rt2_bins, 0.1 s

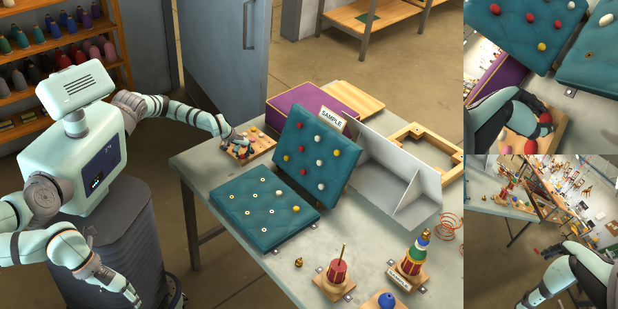R 403 -355 311, 0 0 -100, 100 0 0, 81, tips 13 -10 103, 18 89 104, 3 90 105. L 371 489 34, 0 0 -100, -75 -67 0, 18, tips 13 -24 105, 18 -54 106, 4 -55 105. Base. Camera 863 -737 1255, -30 67 -68, 92 40 -1

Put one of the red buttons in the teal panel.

0 128 128 128 128 128 128 0 128 128 128 128 128 128 128 128 128 128 128 128 128 128 128 247 128 128 128 128 128 128 128 128 128 128 128 128
